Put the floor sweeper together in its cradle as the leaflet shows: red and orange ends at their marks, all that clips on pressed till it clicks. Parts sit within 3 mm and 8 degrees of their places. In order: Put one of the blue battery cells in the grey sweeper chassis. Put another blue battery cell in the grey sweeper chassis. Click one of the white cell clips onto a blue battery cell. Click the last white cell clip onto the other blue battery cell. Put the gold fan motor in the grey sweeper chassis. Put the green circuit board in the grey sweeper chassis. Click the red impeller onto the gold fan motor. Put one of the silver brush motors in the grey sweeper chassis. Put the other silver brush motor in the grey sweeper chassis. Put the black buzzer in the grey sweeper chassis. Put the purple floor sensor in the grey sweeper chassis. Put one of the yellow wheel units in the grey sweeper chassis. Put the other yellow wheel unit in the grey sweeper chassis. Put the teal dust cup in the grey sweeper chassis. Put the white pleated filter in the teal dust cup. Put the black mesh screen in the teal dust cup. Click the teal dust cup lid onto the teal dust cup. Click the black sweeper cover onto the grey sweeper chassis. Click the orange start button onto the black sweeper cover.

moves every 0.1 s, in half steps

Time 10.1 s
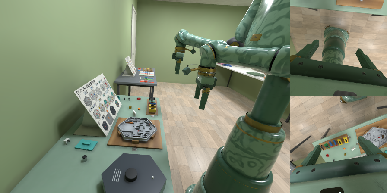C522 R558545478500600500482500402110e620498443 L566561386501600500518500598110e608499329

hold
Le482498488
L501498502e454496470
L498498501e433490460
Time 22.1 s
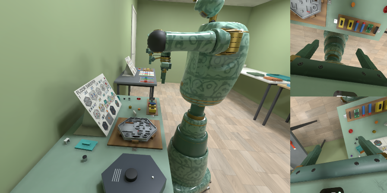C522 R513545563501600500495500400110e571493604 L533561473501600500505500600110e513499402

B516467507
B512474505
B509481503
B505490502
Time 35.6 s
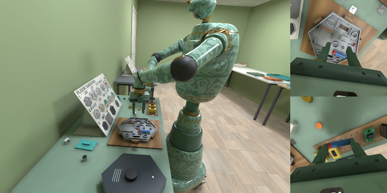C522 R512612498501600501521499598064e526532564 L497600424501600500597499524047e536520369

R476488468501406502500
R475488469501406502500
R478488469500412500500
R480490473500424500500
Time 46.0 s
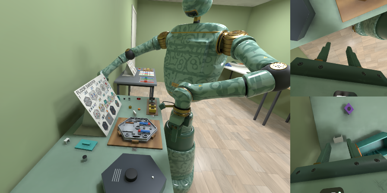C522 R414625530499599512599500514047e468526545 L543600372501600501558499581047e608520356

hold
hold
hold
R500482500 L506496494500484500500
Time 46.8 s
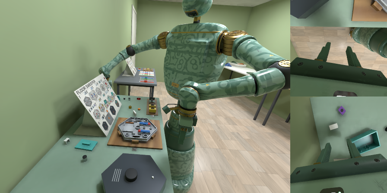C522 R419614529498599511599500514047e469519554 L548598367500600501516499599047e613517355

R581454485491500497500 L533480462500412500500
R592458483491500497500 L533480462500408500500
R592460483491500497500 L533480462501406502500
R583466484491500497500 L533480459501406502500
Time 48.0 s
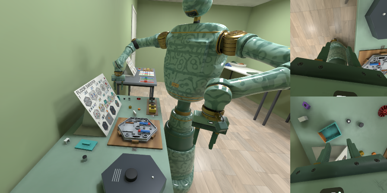C522 R448600524501600500599499514047e478505575 L561589350499600500406499533047e629509355

hold
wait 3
L503502501
hold
hold
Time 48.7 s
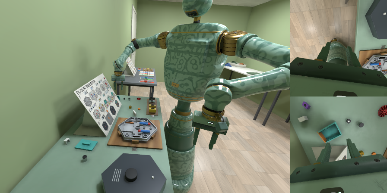C522 R448600524501600500599499514047e478505575 L562590350499600500406499534047e629509355

hold
L500498500 B500501499
B500503494
B501506486
B501509478
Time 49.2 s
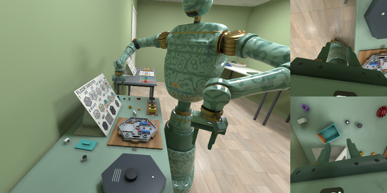C522 R449601525501600500599499512047e480505576 L560589349499600500407499536047e628509353

B501512471
B501516464
B502519457
B503521451
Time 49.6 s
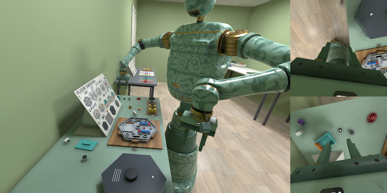C522 R458600533501600500600499502047e494505581 L549589347499600500411499545047e617509344

B503524445
B503526440
B503528434
B504530430
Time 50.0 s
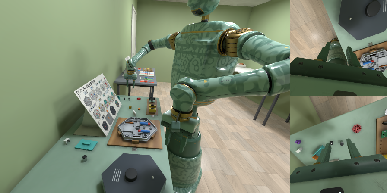C522 R475600545501600500599499484047e519505585 L531589345499600500420499560047e597509330

B505532425
B505534422
B504535420
B505535418
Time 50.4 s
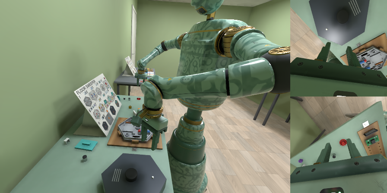C522 R499601555501600500592499461047e551505584 L507589348500600501437499577047e568509318

B505536417
B505536416
B505536416
B505536417
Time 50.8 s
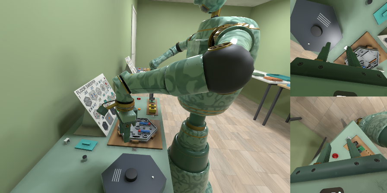C522 R527600560501600499580499439047e584505575 L483589357500600501458499591047e534509312

B505535418
B505534420
R500500500 B505533424
B504532427
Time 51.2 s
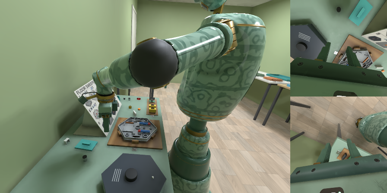C522 R554600558501600499563499422047e613505558 L462589371500600501481499598047e501509316

B504530430
B504528436
B503525442
B502523446
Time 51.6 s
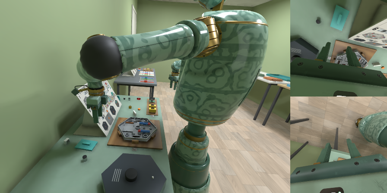C522 R575600551501600499546499411047e633505540 L448589386500600501501499600047e476509324

B502521452
B502518459
B502515466
B501512473
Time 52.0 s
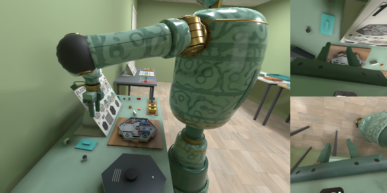C522 R588600544500600499534499406047e644505526 L441589397500600501514499599047e460509332

B501508480
B501505487
hold
hold
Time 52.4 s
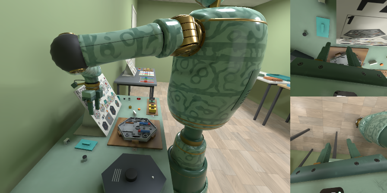C522 R592600542500600499530499405047e647505521 L439589401500600501518499598047e455509335

hold
hold
L497502481
L493504457499500498500
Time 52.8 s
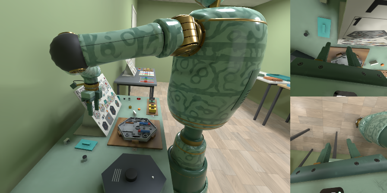C522 R592601542500600499530499405047e647505521 L439590400500600501518499598047e456509334

L491506432499498498500
L486510416498498497500
L470522407498498497500
L453532414498498497500
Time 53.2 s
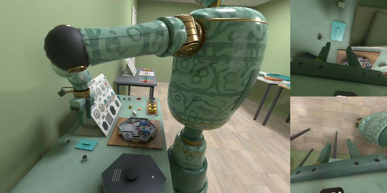C522 R592600542500600499531499405047e647505521 L434593380502600500516500599047e461506324

L431548442
L414560475
L407564501
L411564517498498501500
